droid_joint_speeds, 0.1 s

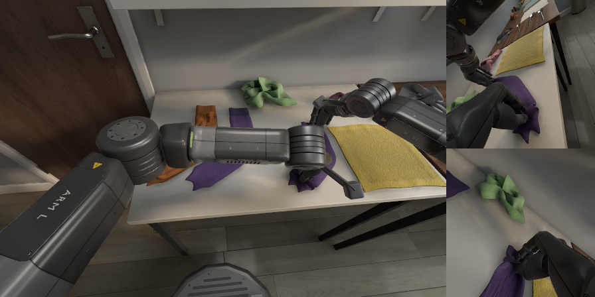R joints 80 65 -73 95 -121 59 -141, 592 -380 17, 1 0 -100, 100 -7 1, 0, tips 15 36 125, 22 51 126, 4 51 126, -13 47 122, -28 49 110. L joints 90 -13 -90 84 55 -63 45, 392 -273 17, 0 0 -100, -53 85 0, 0, tips 14 -37 126, 21 -52 126, 4 -50 126, -13 -47 121, -28 -50 110. Torso joints 174. Base. Head -5 42. Camera 162 -10 468, 61 -6 -79, -9 -100 1

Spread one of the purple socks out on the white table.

[0.00, 0.00, 0.00, 0.00, 0.00, 0.00, 0.00, 1.00, 0.010, 0.082, -0.020, -0.004, -0.017, -0.015, -0.001, 0.026, -0.010, 0.000, 0.000, 0.000, 0.000, 0.000, 0.000, 0.00, 0.00, 0.00, 0.00, 0.00, 0.00, 0.00, 1.00, 0.009, -0.103, -0.061, -0.001, 0.059, -0.020, 0.009, 0.033, -0.010, 0.000, 0.000, 0.000, 0.000, 0.000, 0.000, 0.000, 0.000, 0.000, 0.00, 0.00, 0.00]
